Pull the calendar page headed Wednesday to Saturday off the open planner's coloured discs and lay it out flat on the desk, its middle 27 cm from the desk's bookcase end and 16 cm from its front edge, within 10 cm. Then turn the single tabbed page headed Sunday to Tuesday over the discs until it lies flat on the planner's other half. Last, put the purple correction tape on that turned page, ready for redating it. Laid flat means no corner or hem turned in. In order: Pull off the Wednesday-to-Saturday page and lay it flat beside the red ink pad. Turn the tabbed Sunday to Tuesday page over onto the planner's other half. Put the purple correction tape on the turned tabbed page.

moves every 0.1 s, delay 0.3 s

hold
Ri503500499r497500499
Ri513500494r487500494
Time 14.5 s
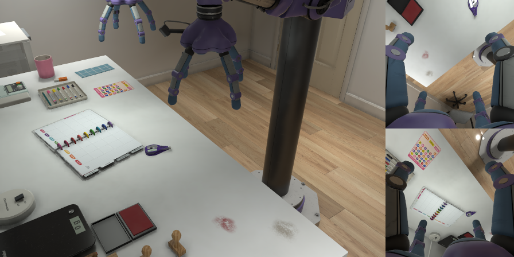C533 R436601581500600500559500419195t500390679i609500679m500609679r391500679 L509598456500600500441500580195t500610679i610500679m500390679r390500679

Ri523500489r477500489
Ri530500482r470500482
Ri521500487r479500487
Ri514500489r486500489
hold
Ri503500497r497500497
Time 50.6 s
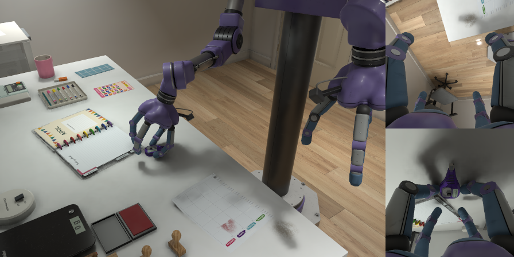C533 R459671489461591487459470414066t500457679i544501679m500542679r458500679 L587602396516599495412517545195t500610679i610500679m500390679r390500679

R499490500t500509497i486498495m500488496r512500496
R499482500t500510497i488496496
R500475500t500510497i490493497m500495499r505500499
R500471500i490491497
R499472500i490490497m500499500
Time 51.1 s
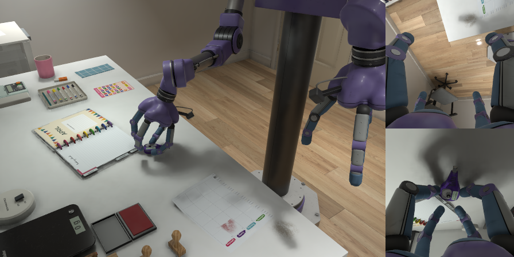C533 R459666490461591487459470414049t500460678i538505677m500529674r472500674 L587602396516599495412517545195t500610679i610500679m500390679r390500679

R499483500
R500494500
Rt500507498i491489497m500502501r498500501
Ri492489497
Rm500503501r497500501
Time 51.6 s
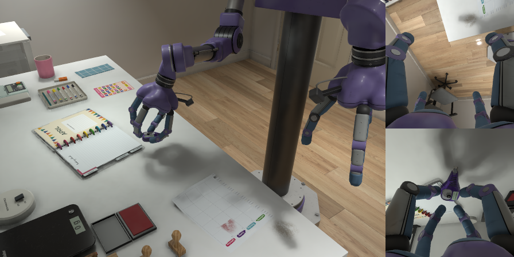C533 R459657490461591487459470414047t500460678i538505678m500527674r474500673 L587602396516599495412517545195t500610679i610500679m500390679r390500679

R495500502t500507498i494490498m500503501r497500501
R486499506t500506497i494491498m500503501r497500501
R476499512
R469499516
R463499520t500511496i489492496m500497499r503500499
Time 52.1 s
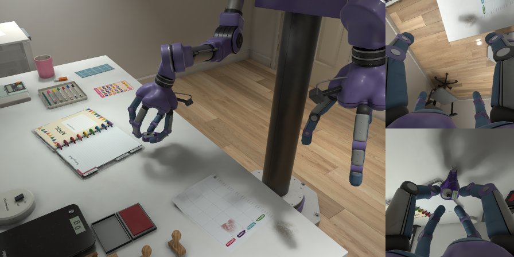C533 R457657491461591487459470414052t500458679i540502678m500531675r470500675 L587602396516599495412517545195t500610679i610500679m500390679r390500679

R457499522i488492495m500496498r504500498
R454499524t500511496
R453499525t500509497i487491495
R453499525r501500500
R453499524i488490496
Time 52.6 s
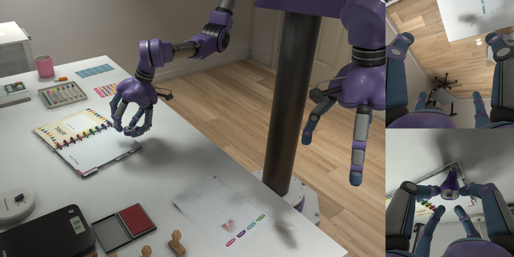C533 R434656502461591487459470414049t500459678i540503678m500528674r473500673 L587602396516599495412516545195t500610679i610500679m500390679r390500679

R453499524
R453499525
R453499525
R453499525
R453499525
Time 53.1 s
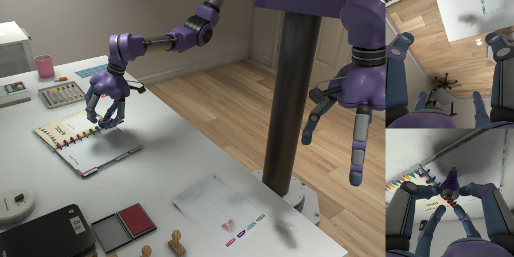C533 R412656513461591487459471414049t500459678i540503678m500528673r473500674 L587602396516599495412516545195t500610679i610500679m500390679r390500679

R453498524
R456503522
R461513521
R471521516
R485526509
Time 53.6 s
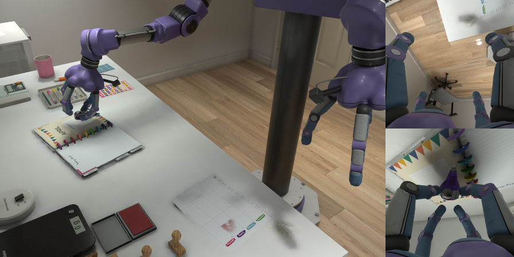C533 R387656525461591487459470414049t500459678i540503678m500528673r473500674 L587602396516599495412517545195t500610679i610500679m500390679r390500679

R495525503
R499521500
R500513499i489491496m500500501r499500501
R501506499
hold
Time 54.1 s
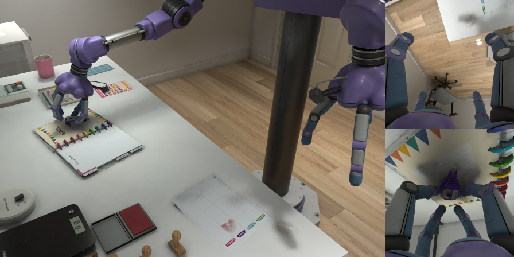C533 R379668530461591487459470414049t500459678i540503678m500528673r473500674 L587602396516599495412517545195t500610679i610500679m500390679r390500679

hold
R501502499t500506498i493496498m500501500
R501501499t500502499i498497499m500501500
R501499499t500499500i501500500r499500500
R501496500t500497500i503499500m500503500r497500500
R501489500t500495500i505499500m500505500r494500500
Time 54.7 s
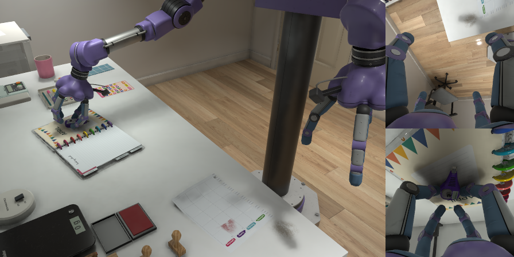C533 R379668530461591487459470414049t500459678i539504678m500528674r472500674 L587602396516599495412517545195t500610679i610500679m500390679r390500679

R501480500t500482500i517497500m500523503r477500503
R503470501t500485501m500524504r475500504
R506464503t500498500i504498500m500513503r486500503
R513459505t500494500i509499500m500516501r484500501
R521458507t500482500i520499501m500524501r476500501
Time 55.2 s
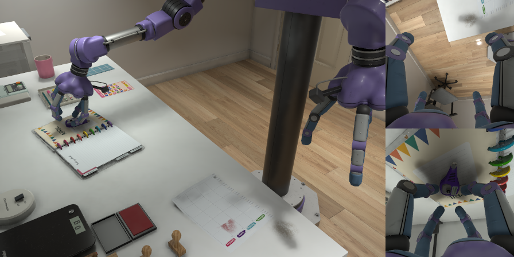C533 R379662530461591487459470414077t500446679i551502678m500542676r458500676 L587602396516599495412517545195t500610679i610500679m500390679r390500679

R524463508t500472500i529499500m500532500r469500500
R523469507t500479500i522499500m500523500r477500500
R518478505
R513484504
R507491503
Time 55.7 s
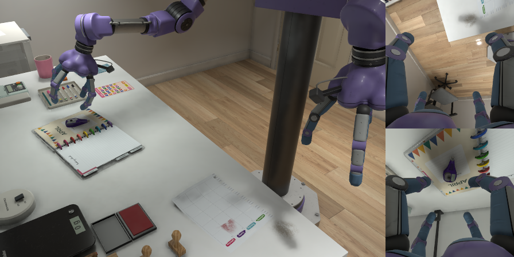C533 R388642533460591487459470414136t500421679i578500679m500577679r423500679 L587602396516599495412516545195t500610679i610500679m500390679r390500679

hold
hold
hold
hold
hold
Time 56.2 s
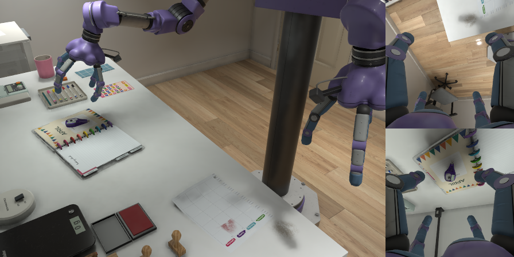C533 R393636535461591487459470414149t500415679i584500679m500584679r416500679 L587602396516599495412517545195t500610679i610500679m500390679r390500679

hold
hold
hold
hold
hold
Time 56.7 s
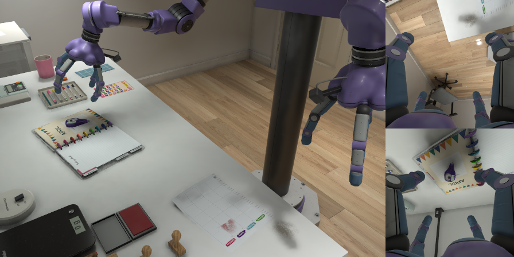C533 R393636535461591487459470414149t500415679i584500679m500584679r416500679 L587602396516599495412517545195t500610679i610500679m500390679r390500679

hold
hold
hold
hold
hold
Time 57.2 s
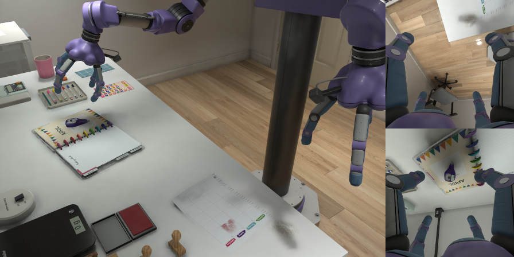C533 R393636535461591487459470414149t500415679i584500679m500584679r416500679 L587602396516599495412517545195t500610679i610500679m500390679r390500679

done
